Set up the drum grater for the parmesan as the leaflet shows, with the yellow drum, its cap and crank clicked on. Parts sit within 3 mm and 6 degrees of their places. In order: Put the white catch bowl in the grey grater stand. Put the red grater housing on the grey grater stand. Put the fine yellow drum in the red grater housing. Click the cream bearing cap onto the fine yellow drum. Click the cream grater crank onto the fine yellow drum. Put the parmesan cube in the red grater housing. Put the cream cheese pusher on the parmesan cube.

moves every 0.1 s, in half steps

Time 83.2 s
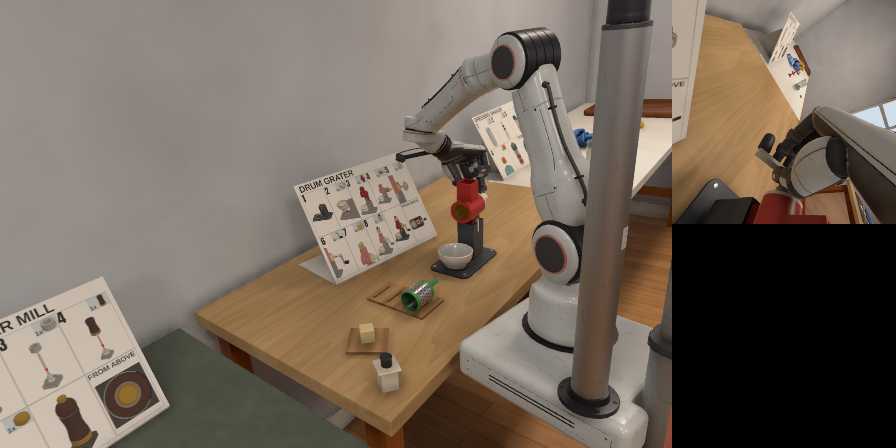C522 R588624585537591483562489578004t521552676i533577679m507577678r486561579l469560572e584522481

Rt500499500i500501500m501501500
Rt500499500i499502500m500502500
Rt500499500i499502500m499502500
Rt500495499i499507499m500506499r500499502l500499502
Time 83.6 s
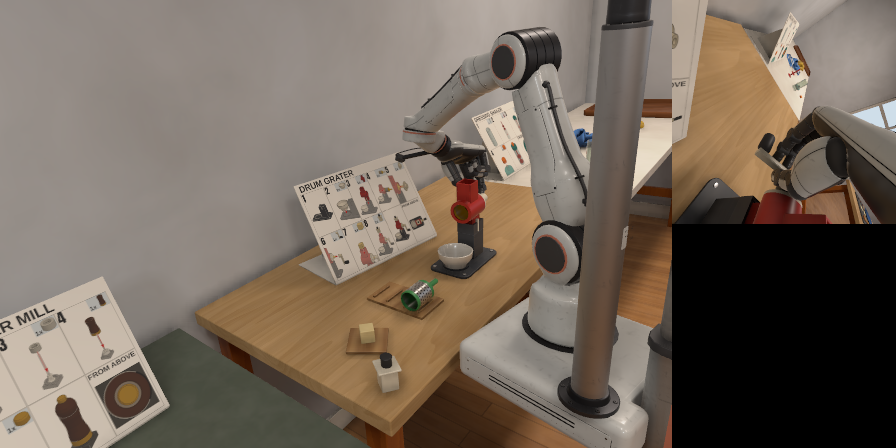C522 R588624585537591483562489578009t521549676i533580679m508580678r486561579l469560572e584521481

Rt500495500i500508499m500507499
Ri501505499m501505500r500497509l501497507
Ri501501500r500498506l501498504
Rl501498508
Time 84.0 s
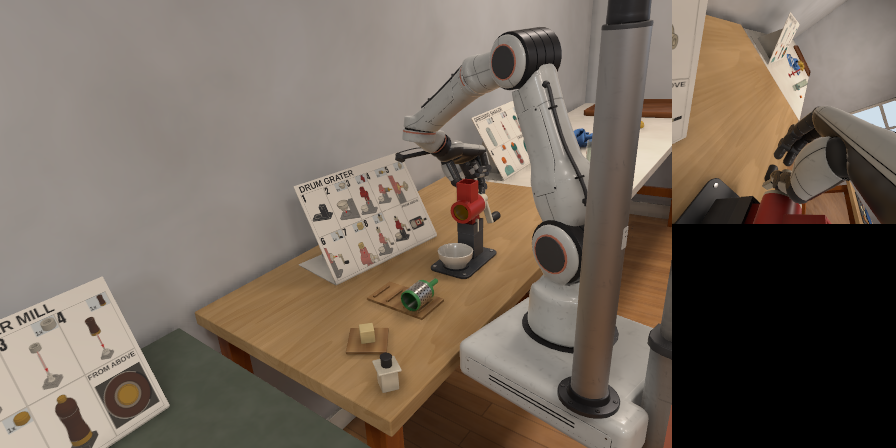C522 R588624585537591483562489578018t521546676i533586678m509586678r486558586l469557578e584521481

R499498497t500494501i501503500m500504500r500500503l501499506
R491480500t500486501i500509500m500509500l501499506
R480458503t500478500i500514500m500514500r500500503
R463446496502496501500t499475499i500517500m500517500r500500503
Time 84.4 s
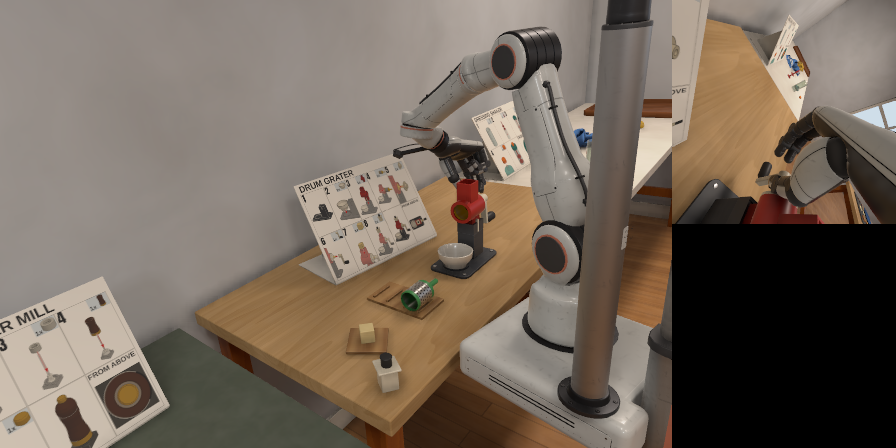C522 R586620585537591483562489578037t522536677i533594678m509595678r486558590l470555584e583521480

R446448482504492502500t499476499i500514500m500514500r500500503
R430458461504488505500t499479499r500500503
R419468443503484506500t500499500
R416478432502484508500t500509501
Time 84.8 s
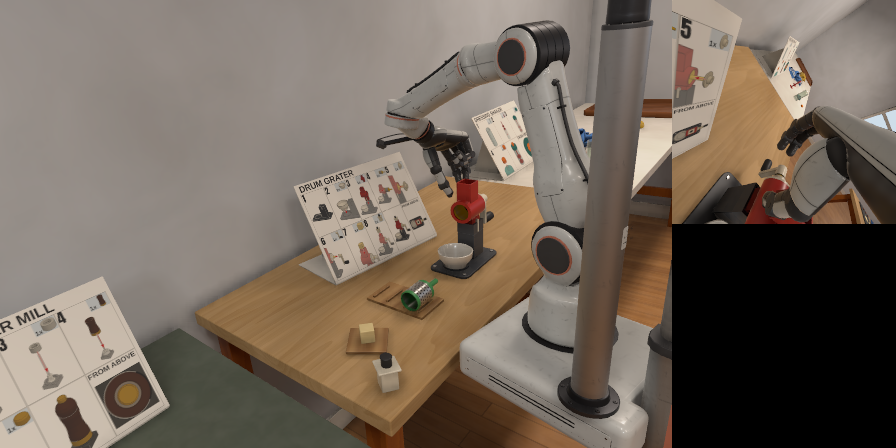C522 R572611579536593489555488583074t521513675i533608678m509608678r486558593l470555585e584518472

R419486427502484510500t500511501
R423492423502484510500
R425494419502486510500
R429496417502486510500
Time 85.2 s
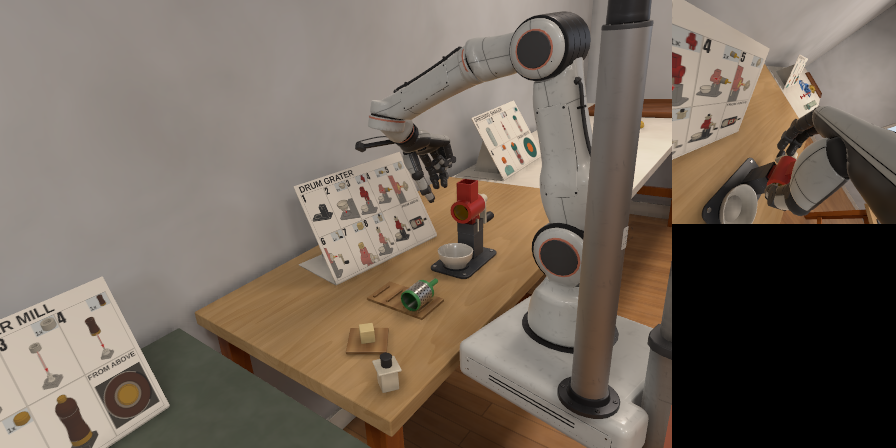C522 R556609565532595495546488588064t521523676i533608678m509609678r486558593l470555585e587516460

R433500417500486509500
R435504413497486510500
R437508410497486510500
R438510408497486510500
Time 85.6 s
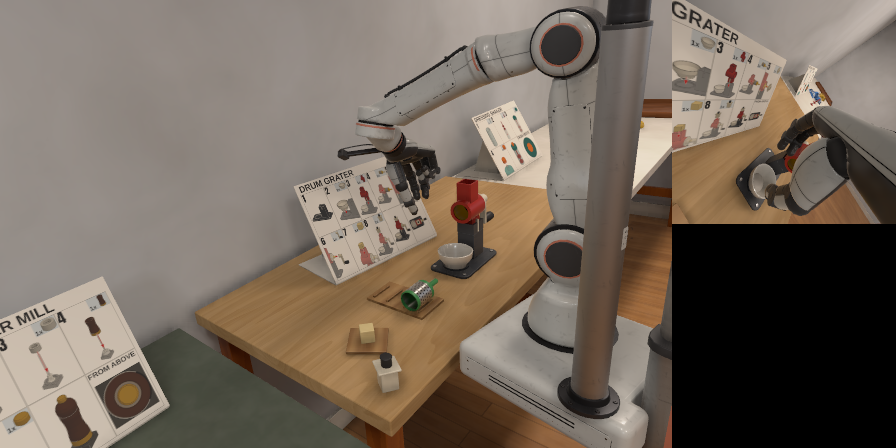C522 R541609547527596500537489592063t521524676i533608678m509609678r486558593l470555585e592514453

R443512408497488510500
R445514407497488510500
R446516406497486510500
R448518406495486509500
